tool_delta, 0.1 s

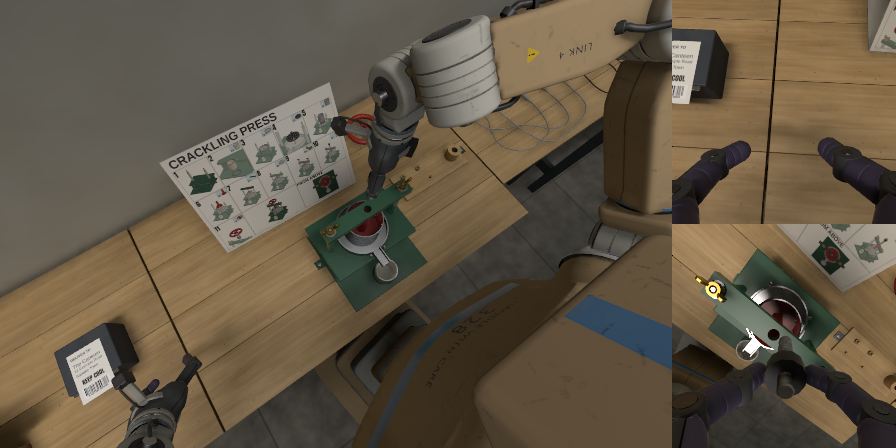R 82 513 273, -1 100 1, 31 -1 95, 26, tips 0 -20 146, 0 22 146. L -301 655 -63, -31 87 39, 77 0 63, 52, tips 0 35 146, 0 -34 147. Base. Camera 855, 1 94 34, 100 -1 0

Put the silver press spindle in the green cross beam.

R502484513501500496485t500516494i500477491 L500500500500500500501t500500500i500499500 B500500500
